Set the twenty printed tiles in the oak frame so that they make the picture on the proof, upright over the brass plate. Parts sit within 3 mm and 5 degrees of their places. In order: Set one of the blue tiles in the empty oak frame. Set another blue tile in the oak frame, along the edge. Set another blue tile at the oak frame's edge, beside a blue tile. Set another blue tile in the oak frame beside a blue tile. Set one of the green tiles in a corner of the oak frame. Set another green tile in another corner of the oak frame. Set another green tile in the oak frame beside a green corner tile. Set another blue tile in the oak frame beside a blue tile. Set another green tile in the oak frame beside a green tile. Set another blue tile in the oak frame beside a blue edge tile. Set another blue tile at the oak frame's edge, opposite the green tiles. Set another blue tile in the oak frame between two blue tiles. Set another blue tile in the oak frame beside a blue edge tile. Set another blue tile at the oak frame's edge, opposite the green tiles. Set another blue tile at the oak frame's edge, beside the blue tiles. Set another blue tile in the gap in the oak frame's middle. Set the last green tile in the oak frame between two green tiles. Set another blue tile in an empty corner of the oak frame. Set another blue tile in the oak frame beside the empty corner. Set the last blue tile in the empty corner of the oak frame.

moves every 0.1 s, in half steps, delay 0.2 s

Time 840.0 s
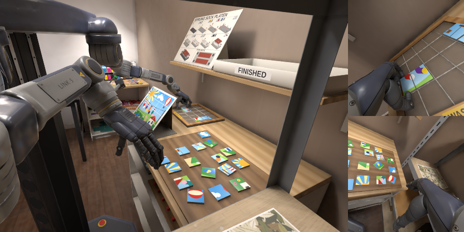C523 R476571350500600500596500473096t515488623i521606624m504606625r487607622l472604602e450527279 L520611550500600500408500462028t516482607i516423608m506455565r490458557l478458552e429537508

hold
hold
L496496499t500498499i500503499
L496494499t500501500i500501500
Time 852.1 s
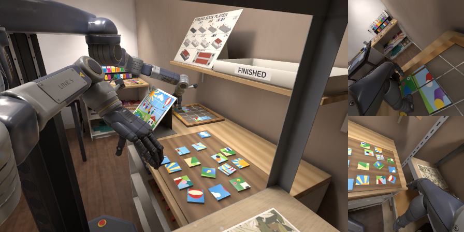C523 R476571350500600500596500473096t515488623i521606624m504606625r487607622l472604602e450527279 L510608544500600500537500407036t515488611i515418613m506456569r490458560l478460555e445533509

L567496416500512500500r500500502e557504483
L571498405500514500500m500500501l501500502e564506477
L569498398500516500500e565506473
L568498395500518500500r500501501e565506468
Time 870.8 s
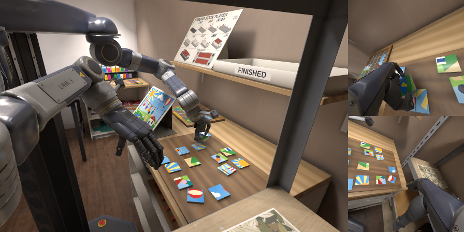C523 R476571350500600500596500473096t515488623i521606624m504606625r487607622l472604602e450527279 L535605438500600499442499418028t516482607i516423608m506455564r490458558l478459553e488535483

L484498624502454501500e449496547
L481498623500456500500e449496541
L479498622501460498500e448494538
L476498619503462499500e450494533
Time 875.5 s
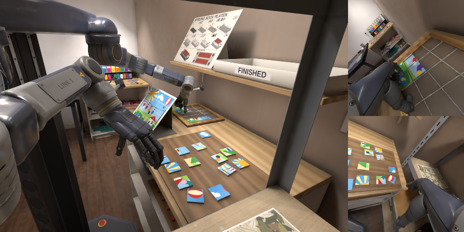C523 R476571350500600500596500473096t515488623i521606624m504606625r487607622l472604602e450527279 L519607524501600500529500404036t515488612i515418613m506456572r490460564l478460558e451531508

L550498393499532496500m500500501l500500501e547500483
L546496391499534496500e546502480
L541494389499536496500e544504478
L539492389499538496500e542502477
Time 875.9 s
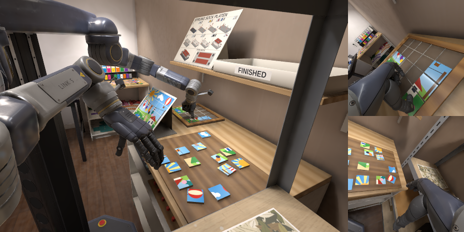C523 R476571350500600500596500473096t515488623i521606624m504606625r487607622l472604602e450527279 L531607502504600500506500400036t515488612i515418613m506456574r490460566l479461559e460532504

L532492388498540495500e541502477
L527492386498542495500e539502476
L519492384498544495500e537502475
L511492383498546495500e534500476
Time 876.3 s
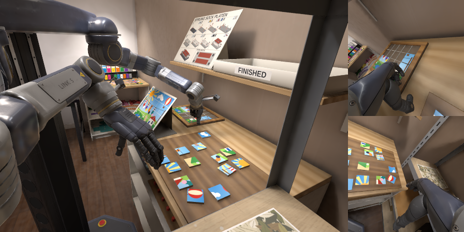C523 R476571350500600500596500473096t515488623i521606624m504606625r487607622l472604602e450527279 L539606477507600498476500403036t515488612i515418613m506456574r490460566l479461560e470533500

L500496385498548495500e529500479
L489498385496550494500e524502481
L476500387494552493500e518502485
L465502391496554494500e516502487
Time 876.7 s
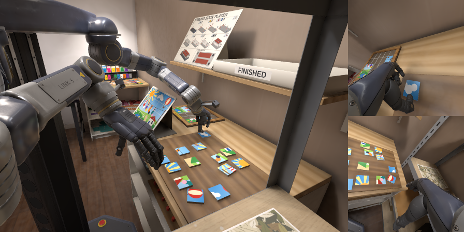C523 R476571350500600500596500473096t515488623i521606624m504606625r487607622l472604602e450527279 L541605451509599494443500418036t515488612i515418613m506456574r490460566l479461560e477533494

L460502411495546496500e510502491
L459504432494538498500e504502495
L468504454496526499500
L478502473498516499500
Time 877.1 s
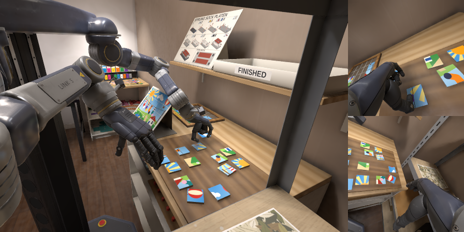C523 R476571350500600500596500473096t515488623i521606624m504606625r487607622l472604602e450527279 L534606429509599487417500444036t515488612i515418613m506456574r490460566l479461560e481533491

L488502487498508499500
L495504496
L498504499
L499502502
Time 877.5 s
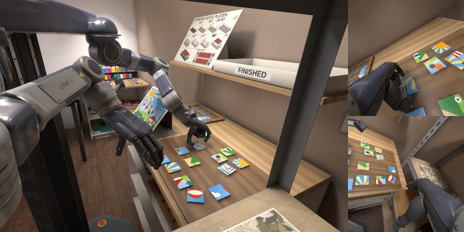C523 R476571350500600500596500473096t515488623i521606624m504606625r487607622l472604602e450527279 L530606423508598485411500454036t515488612i515418613m506456574r490460566l479461560e481534491

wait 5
L497500501
hold
hold
hold
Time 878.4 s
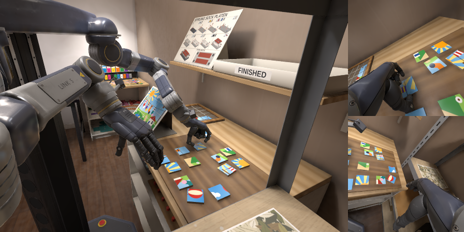C523 R476571350500600500596500473096t515488623i521606624m504606625r487607622l472604602e450527279 L530607424508598484412500453036t515488612i515418613m506456574r490460566l479461560e480535491

L498508499
L498516499
L498516499
L498514499
L498512499
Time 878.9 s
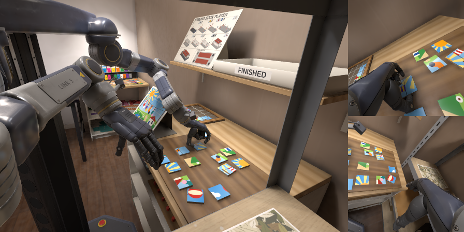C523 R476571350500600500596500473096t515488623i521606624m504606625r487607622l472604602e450527279 L530609424508598484412500453036t515488612i515418613m506456574r490460566l479461560e480536491

L498508499e507498494
Le506496496
hold
hold
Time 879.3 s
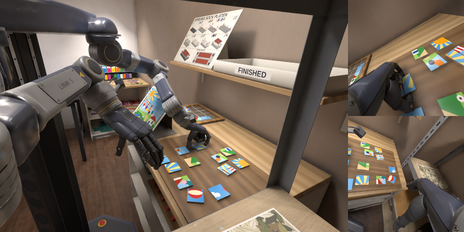C523 R476571350500600500596500473096t515488623i521606624m504606625r487607622l472604602e450527279 L530612424508598484412500453036t515488611i515418613m506456574r490460566l479461560e480537490

hold
Lt500498497i500503496
Lt501495495i501505495
hold
Lt501495498i501504498
Lt500499499i500504499
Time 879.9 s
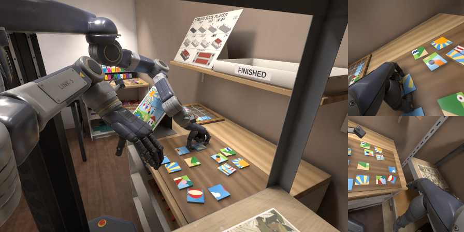C523 R476571350500600500596500473096t515488623i521606624m504606625r487607622l472604602e450527279 L530612424508598484412500453032t516486609i516421609m506456574r490460566l479461560e480537490

Lt500498500i500501500r500500499
Lt500496499i500502499m500500497r500500497l500500497
L498496499l501500497
L498490499t500494499i501504499m500500497r500500497
L498480499t500495499i501505499m500500497r500500497l501499498
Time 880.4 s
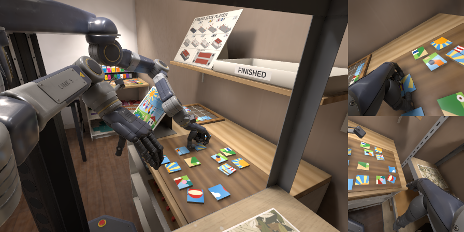C523 R476571350500600500596500473096t515488623i521606624m504606625r487607622l472604602e450527279 L530612424508598484412500453028t516483607i516423608m506456573r490460564l479461558e480537490

L497470501m500500497r500500497l500500498
L502474511500492500500t500496499m500500497r500500497l500500498
L508484524500482500500m500500497r500500497l500500498
L515492542500470500500e495504502
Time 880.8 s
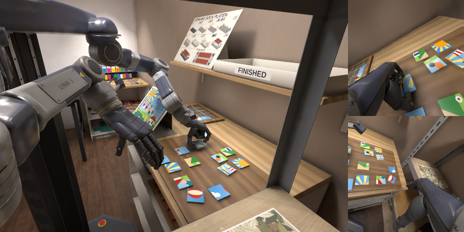C523 R476571350500600500596500473096t515488623i521606624m504606625r487607622l472604602e450527279 L530608424508598484412500453028t516482607i516422608m506456569r490460561l479460555e480535491

L520496563500458500500m500500497r499499498l500499498e492504505
L527496584500448500500e486506510
L530496603502442501500e483506511
L529496613503442499500m500499499r500498499l500499499e480504514
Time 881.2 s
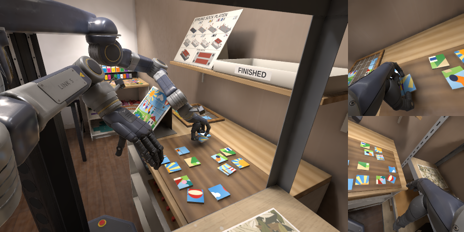C523 R476571350500600500596500473096t515488623i521606624m504606625r487607622l472604602e450527279 L534606435512598487428499431028t516482607i516422608m506456565r490460558l479460553e478535492

L527496618501444498500e480502514
L524496622500448500500e480500514
L519496622500452500500e480498514
L512498624502456501500e483496513
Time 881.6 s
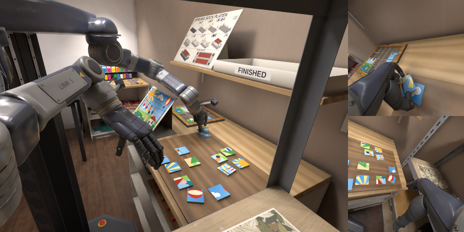C523 R476571350500600500596500473096t515488623i521606624m504606625r487607622l472604602e450527279 L541606461516598493464500407029t516482607i516422608m506455564r490458557l478459552e474536496

L508498622502458501500e485494512
L504498623501462498500e483496511
L499498623501466498500e486498510
L493498623502468501500e488496509
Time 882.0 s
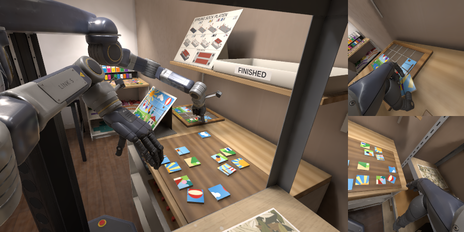C523 R476571350500600500596500473096t515488623i521606624m504606625r487607622l472604602e450527279 L545606489517599499497500400029t516482607i516422608m506455564r490458557l478458552e469535499

L489498622502470501500e492496505
L485498622501472498500e496494505
L481498621501474498500e497494503
L479498605503478499500e500498500
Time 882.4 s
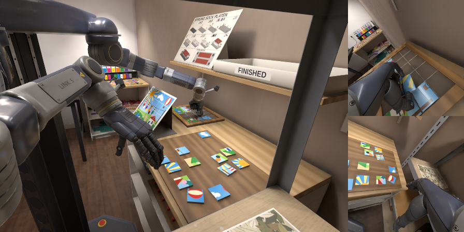C523 R476571350500600500596500473096t515488623i521606624m504606625r487607622l472604602e450527279 L543606517516599503521500402029t516482607i516422608m506455564r490458557l478458552e466535501

L479498586502484501500e505502498
L484498560500490500500e505500498
L488498538501494498500e504500500
L493502519503496499500e503500497
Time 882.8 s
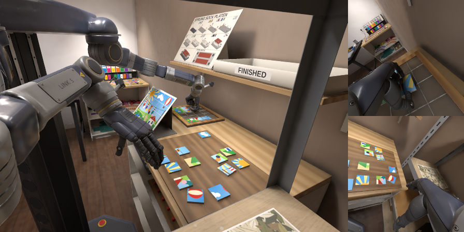C523 R476571350500600500596500473096t515488623i521606624m504606625r487607622l472604602e450527279 L539606540516599506536500407029t516482607i516422608m506455564r490458557l478458552e465534502

L496506505
L499504497
hold
hold
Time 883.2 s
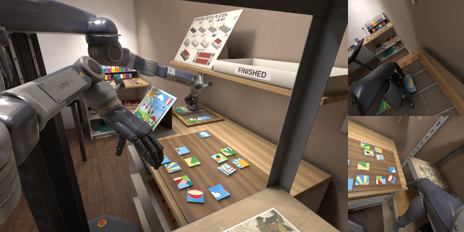C523 R476571350500600500596500473096t515488623i521606624m504606625r487607622l472604602e450527279 L538608543516598507538500407029t516482607i516422608m506455564r490458557l478458552e466534501

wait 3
L497496497
hold
hold
L498504499
L500512500
L500514500
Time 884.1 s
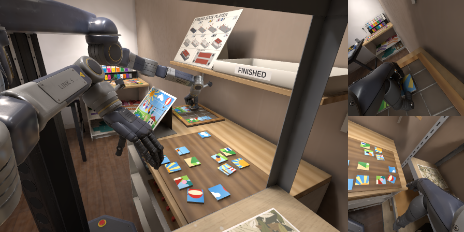C523 R476571350500600500596500473096t515488623i521606624m504606625r487607622l472604602e450527279 L538608543516598507538500407029t516482607i516422608m506455564r490458557l478458552e466534501

L498510499
L496508499
L496504499
hold
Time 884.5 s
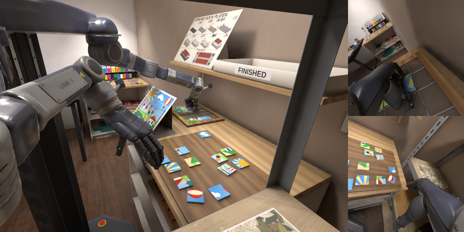C523 R476571350500600500596500473096t515488623i521606624m504606625r487607622l472604602e450527279 L539611543516598507538500407029t516482607i516422608m506455564r490458557l478458552e467536500

hold
Lt500497499i500504499
L499496497t500499500i500501500
L499492497t500501500i500499500
L498488499t500502501i500498502
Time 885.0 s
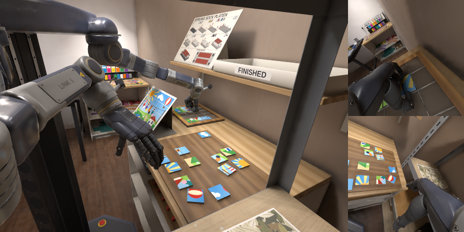C523 R476571350500600500596500473096t515488623i521606624m504606625r487607622l472604602e450527279 L539611543516598507538500407029t516482607i516422608m506455564r490458557l478458552e467536500

L496486499t499504502i499496504
L497484497t499505505i499496505m500501504r500500502l501502502
L498482482500502500500i499498503m500500506r500503504l500501503
L501482462500506500500m500500506r500502506l501502504
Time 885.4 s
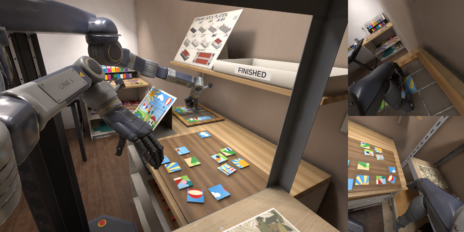C523 R476571350500600500596500473096t515488623i521606624m504606625r487607622l472604602e450527279 L539609543516598507538500407033t516485608i516419611m506455564r490458557l478459552e467535500

L506486436499510502500m500500506r500500504l500501505e494492504
L506490413499512502500m500501504r500500504e499494502
L505492393499516502500m500501503r500500502
L505496381499520502500r500500502l501500502
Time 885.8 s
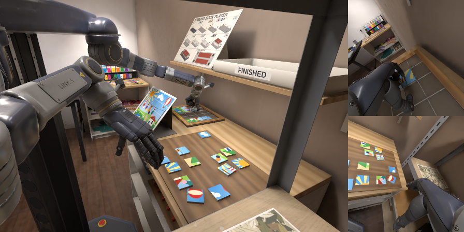C523 R476571350500600500596500473096t515488623i521606624m504606625r487607622l472604602e450527279 L540606533516599506533500405036t515488612i515418613m506456572r490459563l478461557e465534502

L503498375499522502500r500500502e511504493
L499498374499524504500e519500490
L497496375499526504500e522504487
L495498375499528504500e526508482
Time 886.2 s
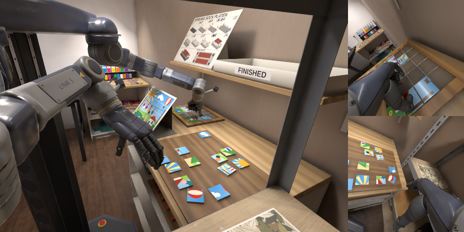C523 R476571350500600500596500473096t515488623i521606624m504606625r487607622l472604602e450527279 L541606506515599503518501402036t515488612i515418613m506457574r490460566l479461560e466535501

L490498375499528504500e529510479
L488498376499530504500e532508476
L485498377499532504500e536508473
L483498377500534504500e540508468
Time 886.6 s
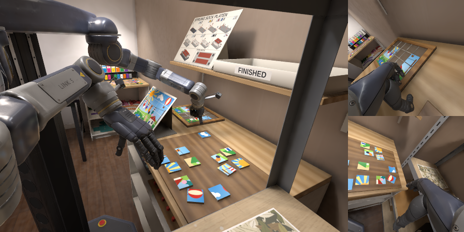C523 R476571350500600500596500473096t515488623i521606624m504606625r487607622l472604602e450527279 L540605478513599500496500400036t515488612i515418613m506457574r490460566l479461560e471536498

L479500377500538504500e542508462
L475500378500540504500e543506458
L473500377500542504500e543506454
L470500378500544504500e545504448
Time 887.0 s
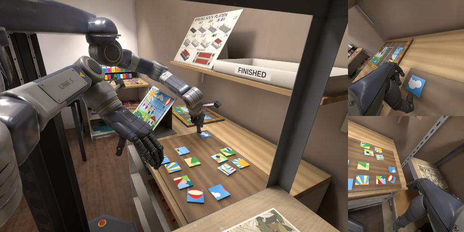C523 R476571350500600500596500473096t515488623i521606624m504606625r487607622l472604602e450527279 L536605451509600497469500405036t515488612i515418613m506457574r490460566l479461560e479538491

L468500379503546503500e546502444
L465500381503550503500e543502441
L462500382502556505500e539500440
L460500387502558505500e535496438
